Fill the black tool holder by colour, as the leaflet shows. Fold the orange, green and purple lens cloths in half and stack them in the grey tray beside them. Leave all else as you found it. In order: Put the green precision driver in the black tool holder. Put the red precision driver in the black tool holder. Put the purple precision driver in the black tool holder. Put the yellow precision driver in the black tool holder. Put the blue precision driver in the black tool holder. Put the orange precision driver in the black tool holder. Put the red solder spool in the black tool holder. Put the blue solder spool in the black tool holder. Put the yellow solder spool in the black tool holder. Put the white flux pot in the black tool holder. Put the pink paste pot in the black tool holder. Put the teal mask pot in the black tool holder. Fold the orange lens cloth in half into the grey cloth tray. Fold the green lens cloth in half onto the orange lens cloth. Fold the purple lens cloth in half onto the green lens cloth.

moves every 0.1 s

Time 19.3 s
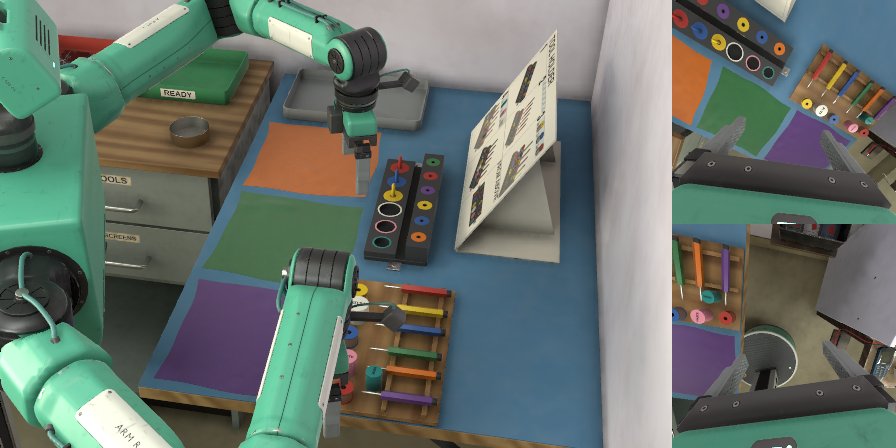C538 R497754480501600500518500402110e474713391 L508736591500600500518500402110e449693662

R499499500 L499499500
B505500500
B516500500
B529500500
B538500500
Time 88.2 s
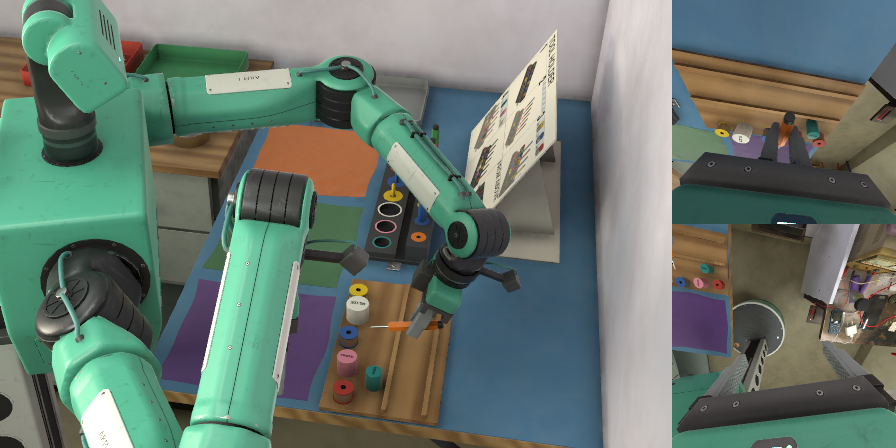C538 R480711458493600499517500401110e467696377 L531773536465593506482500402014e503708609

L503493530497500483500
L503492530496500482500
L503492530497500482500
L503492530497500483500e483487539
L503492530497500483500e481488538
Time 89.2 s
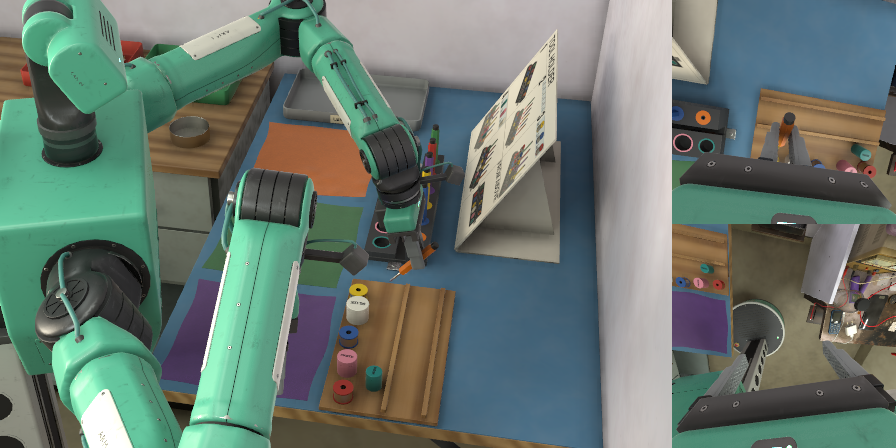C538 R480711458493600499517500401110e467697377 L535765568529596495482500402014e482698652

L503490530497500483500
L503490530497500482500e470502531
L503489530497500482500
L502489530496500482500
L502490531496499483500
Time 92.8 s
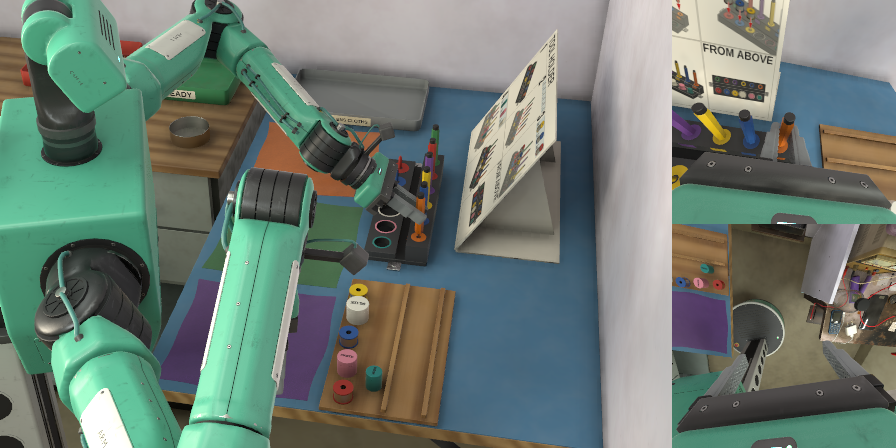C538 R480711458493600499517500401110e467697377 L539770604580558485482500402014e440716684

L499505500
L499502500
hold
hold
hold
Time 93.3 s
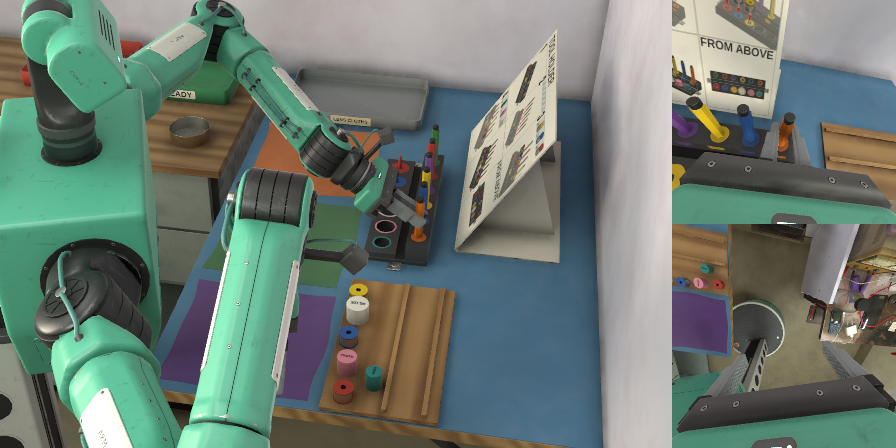C538 R480711458493600499517500401110e467697377 L539772604580558485482500402014e440717684

L499499500499500500517
hold
hold
hold
hold
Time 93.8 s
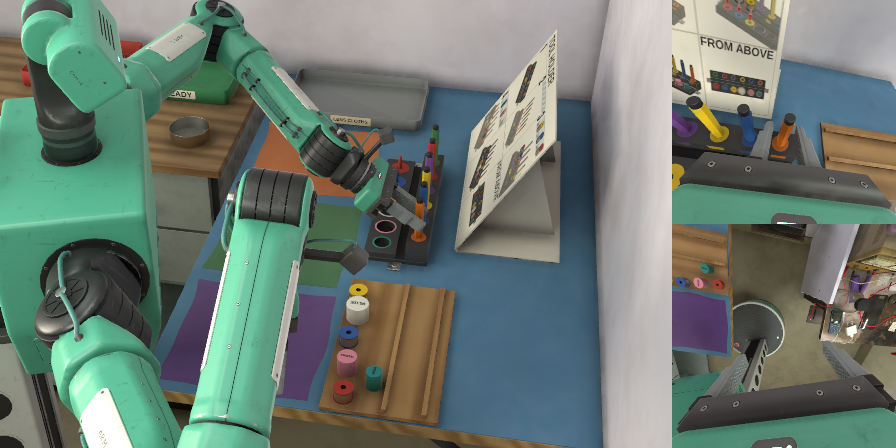C538 R480711458493600499517500401110e467697377 L539772604580558485482499402031e440717684

hold
L495496501
L491493501e495495502
L484488502e490491504
L478486500500499501500
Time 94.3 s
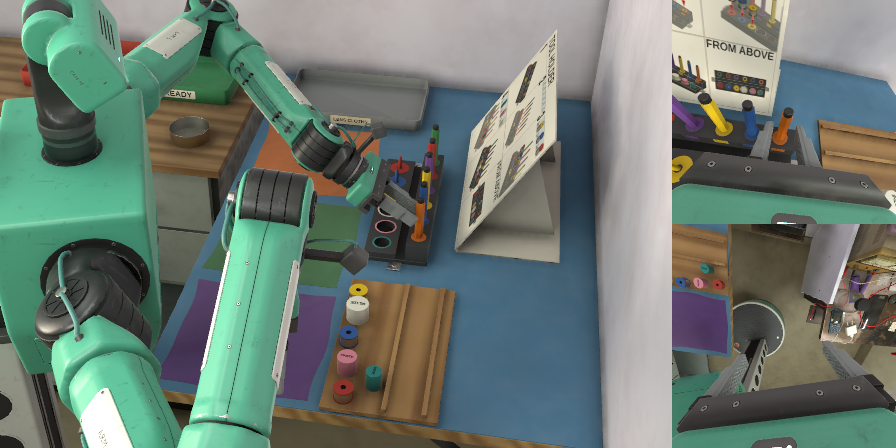C538 R480711458493600499517500401110e467697377 L535769605580558485482499402031e437715685

L477488491500497503500
L479491480499495506503
L481497466499493510500
L484502456498491513500
L485505451498490514500e563498467
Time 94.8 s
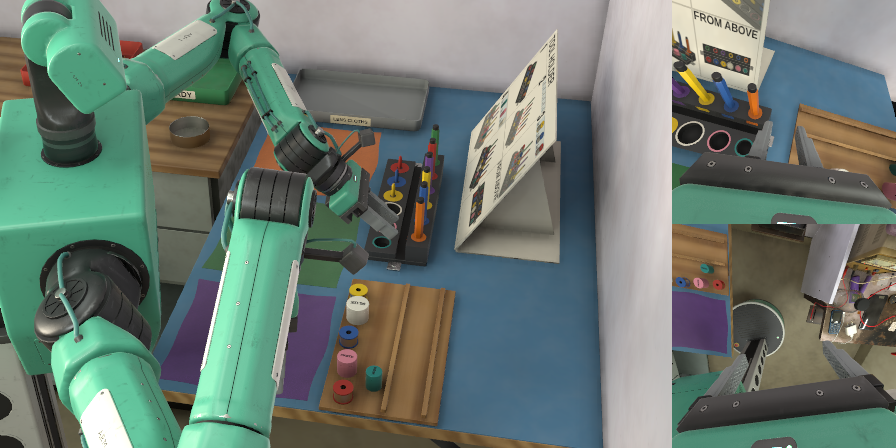C538 R480711458493600499517500401110e467697377 L525767589571570493495495400034e449714680

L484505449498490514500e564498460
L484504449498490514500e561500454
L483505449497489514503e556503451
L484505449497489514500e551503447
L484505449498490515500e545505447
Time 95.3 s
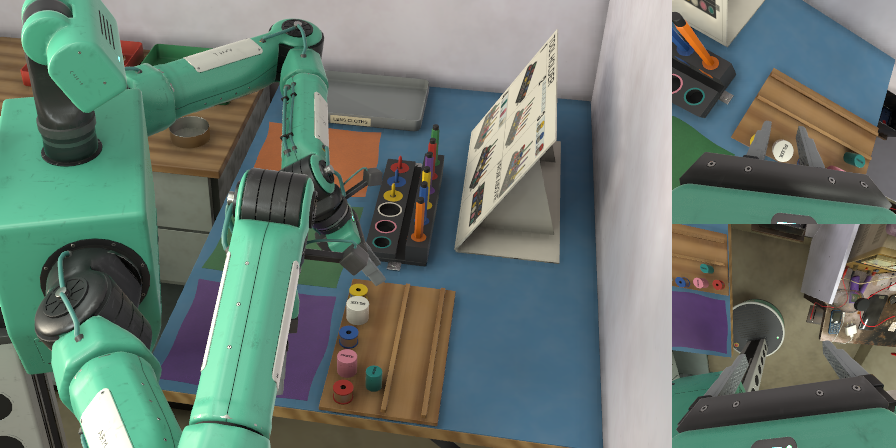C538 R480711458493600499517500401110e467696377 L517770562552586502516492402037e480714656

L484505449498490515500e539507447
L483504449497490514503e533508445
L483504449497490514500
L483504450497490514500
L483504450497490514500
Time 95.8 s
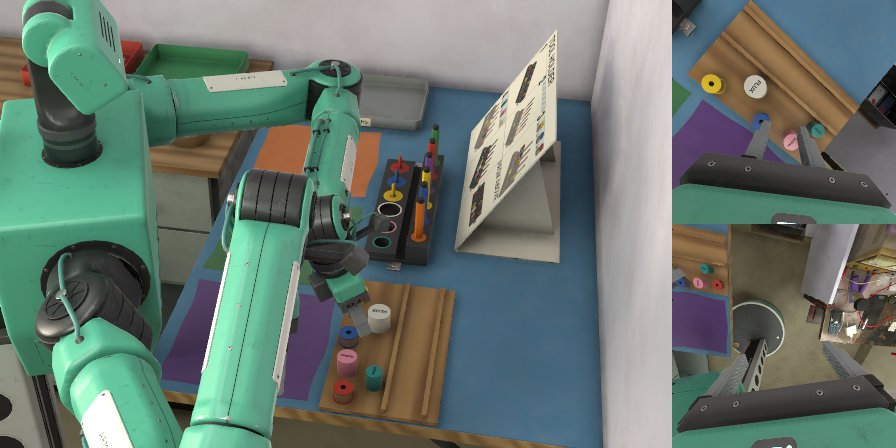C538 R480711458493600499517500401110e467697377 L509773534526596505536495407040e497719627

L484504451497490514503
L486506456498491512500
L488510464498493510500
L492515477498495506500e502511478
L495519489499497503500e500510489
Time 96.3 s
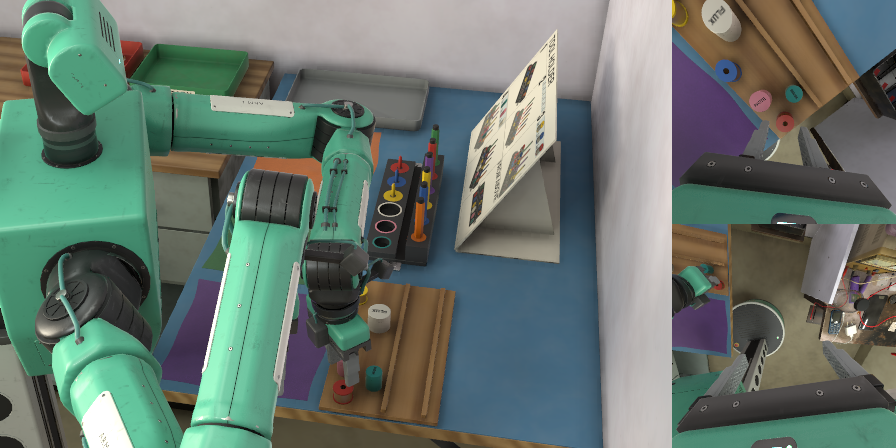C538 R480711458493600499517500401110e467697377 L503778515508600505549500413043e502727606

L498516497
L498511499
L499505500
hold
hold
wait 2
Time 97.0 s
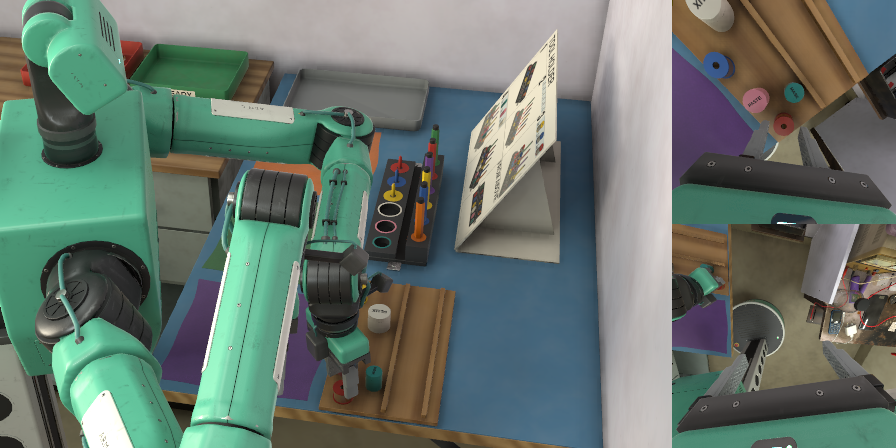C538 R480711458493600499517500401110e467697377 L503783515508600504549500413043e501730605

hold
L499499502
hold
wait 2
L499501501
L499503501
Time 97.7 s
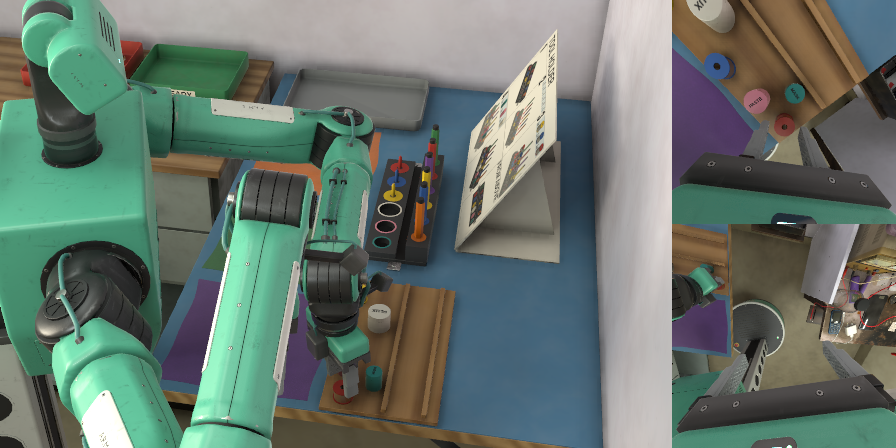C538 R480711458493600499517500401110e467697377 L503783515508600504549500413043e501730605

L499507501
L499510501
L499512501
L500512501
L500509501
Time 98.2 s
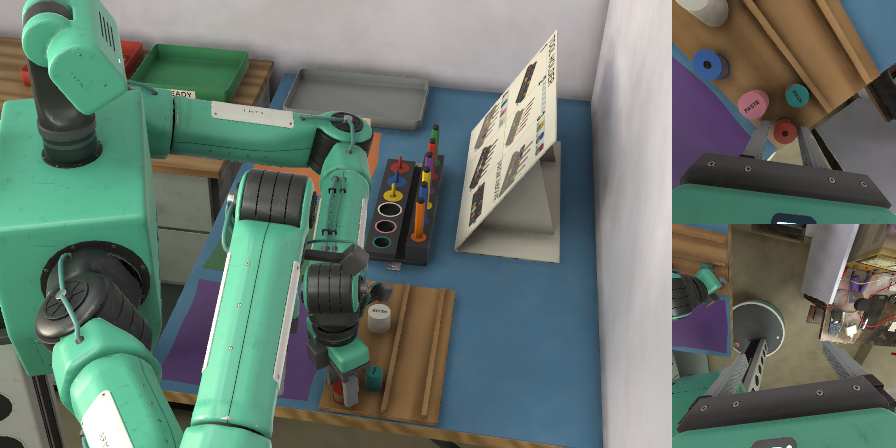C538 R480711458493600499517500401110e467697377 L503789515508600505549500413043e501733606

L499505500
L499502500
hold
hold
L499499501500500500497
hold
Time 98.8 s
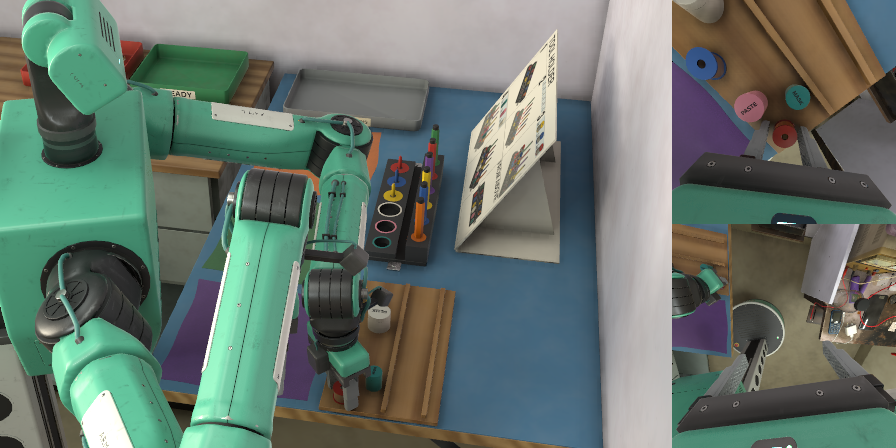C538 R480711458493600499517500401110e467697377 L503790515508600505549500413040e500734605

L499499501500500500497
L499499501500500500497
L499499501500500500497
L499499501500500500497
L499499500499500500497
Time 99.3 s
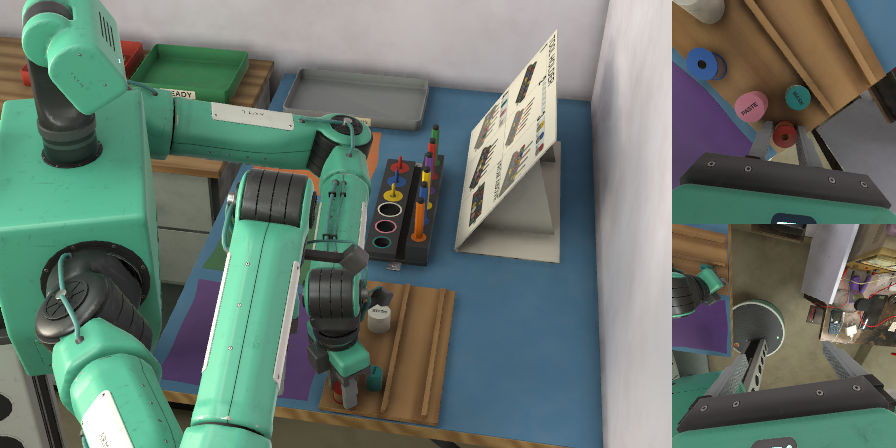C538 R480711458493600499517500401110e467697377 L503790515507600505549500413033e500734605

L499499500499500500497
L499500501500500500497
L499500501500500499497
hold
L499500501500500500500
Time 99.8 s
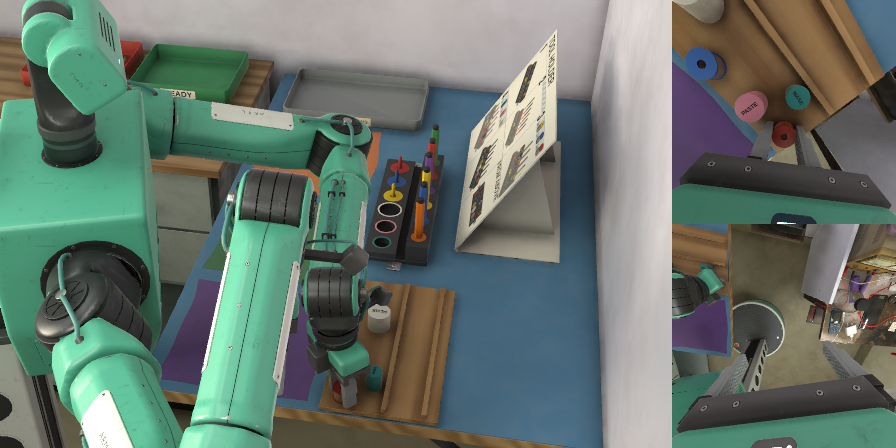C538 R480711458493600499517500401110e467697377 L503790515508600504549500413031e500734606

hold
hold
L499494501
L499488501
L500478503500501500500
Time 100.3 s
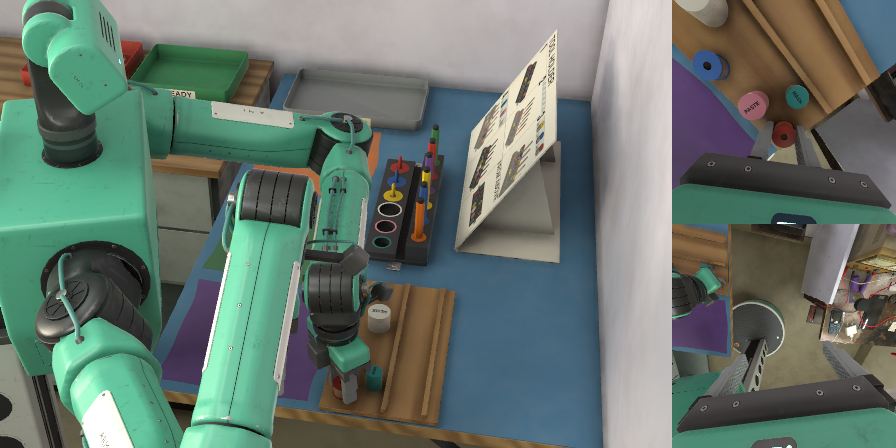C538 R480711458493600499517500401110e467697377 L503787516507600504549500413031e501733606

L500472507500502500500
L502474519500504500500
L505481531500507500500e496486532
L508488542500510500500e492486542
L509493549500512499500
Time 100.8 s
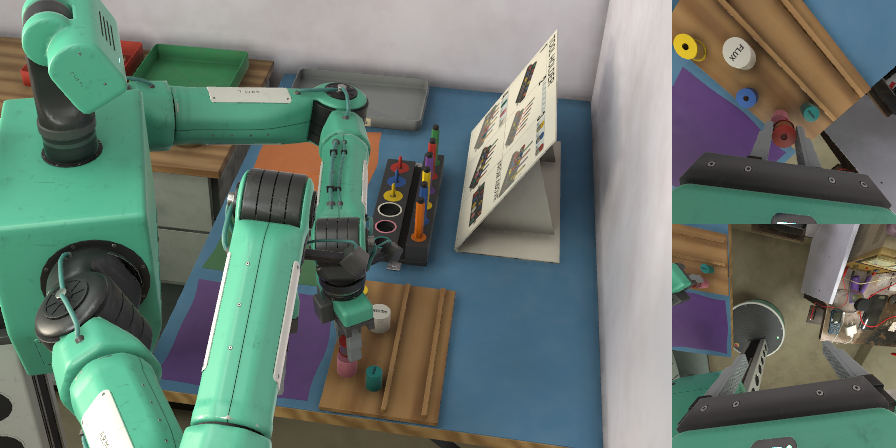C538 R480711458493600499517500401110e467696377 L506777530508600503538500408031e499725618

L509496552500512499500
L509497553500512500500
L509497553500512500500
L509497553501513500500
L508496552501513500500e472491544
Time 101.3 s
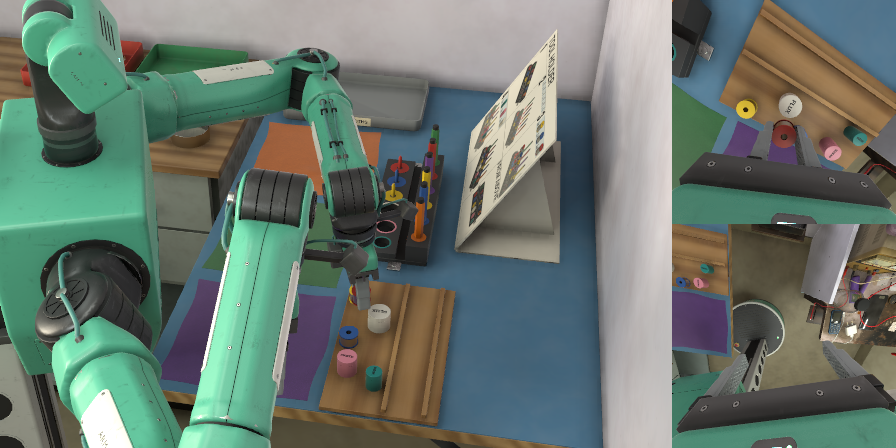C538 R480711458493600499517500401110e467697377 L511775558509600501516500401031e487723645

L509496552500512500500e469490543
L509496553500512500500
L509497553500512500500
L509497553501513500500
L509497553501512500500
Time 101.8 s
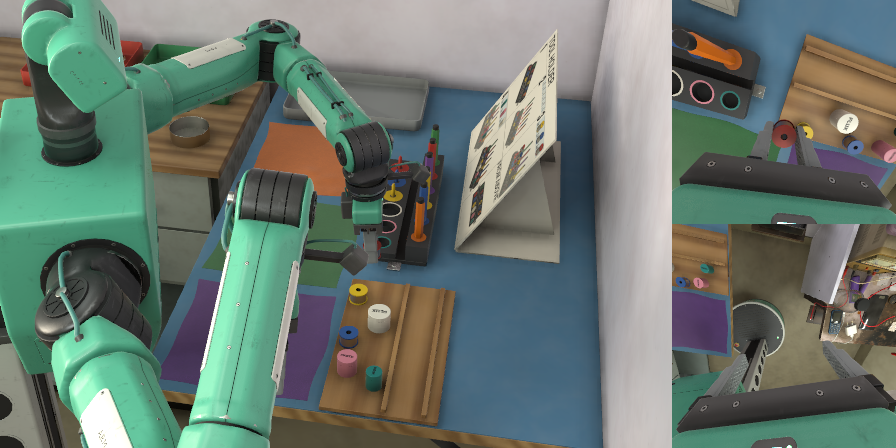C538 R480711458493600499517500401110e466697377 L516774586508600499493500400031e469719666

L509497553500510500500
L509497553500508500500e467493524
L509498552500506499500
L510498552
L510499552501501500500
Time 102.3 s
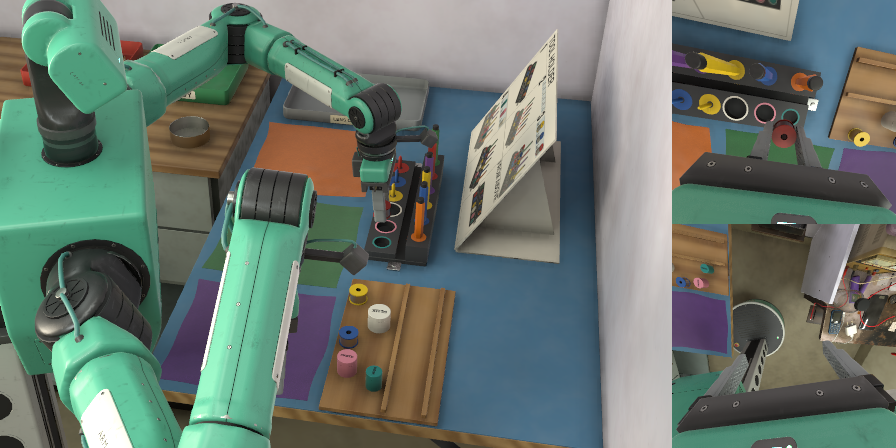C538 R480711458493600499517500401110e467697377 L522773614509600498482499402031e451716679

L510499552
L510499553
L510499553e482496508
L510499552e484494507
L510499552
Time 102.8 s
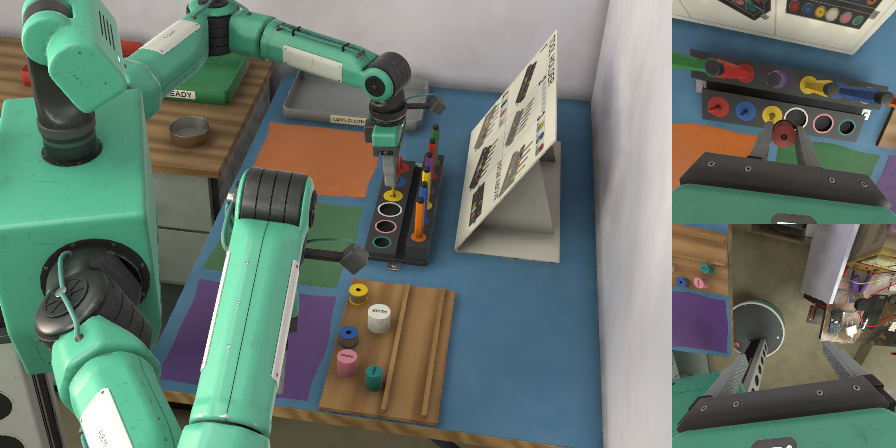C538 R480711458493600499517500401110e467697377 L527773642508600498482500402031e440715684

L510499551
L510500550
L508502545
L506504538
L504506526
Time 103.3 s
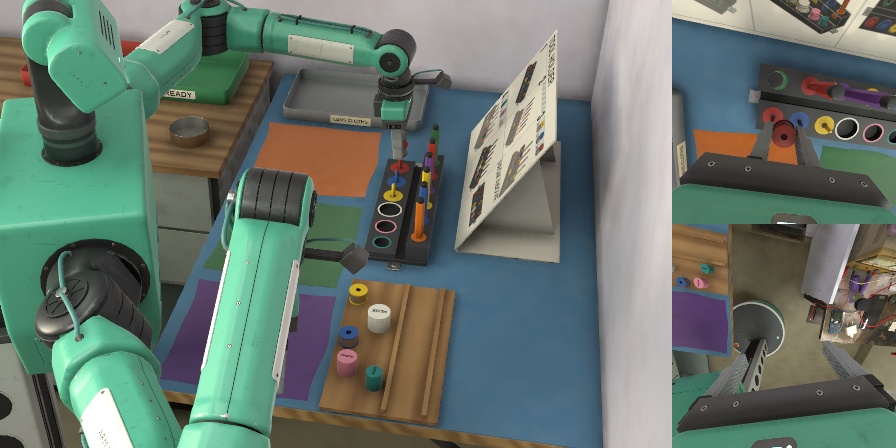C538 R480711458493600499517500401110e467697377 L532775666508600498482500402031e436715685

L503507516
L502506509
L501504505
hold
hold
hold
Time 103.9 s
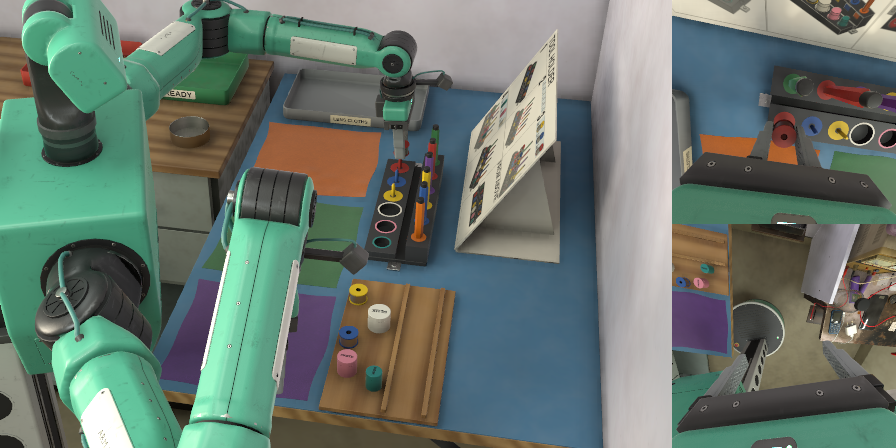C538 R480711458493600499517500401110e467697377 L533778670508600498482500402031e436717685

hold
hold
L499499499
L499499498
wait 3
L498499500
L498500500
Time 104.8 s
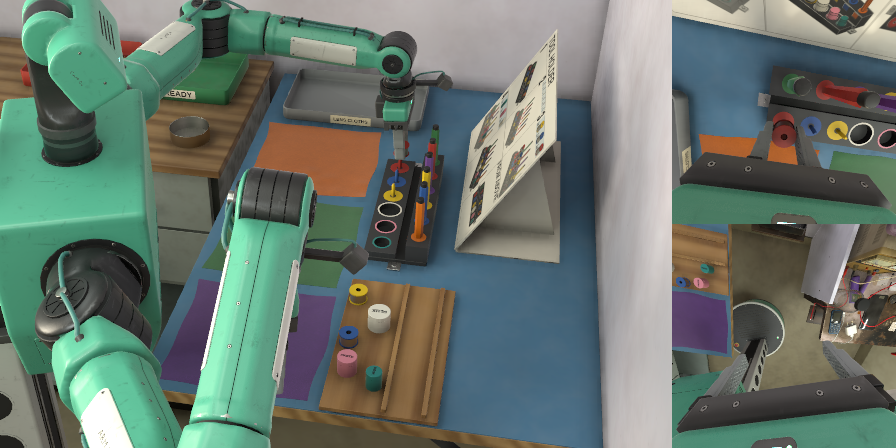C538 R480711458493600499517500401110e467697377 L533778669508600498482500402031e436717685

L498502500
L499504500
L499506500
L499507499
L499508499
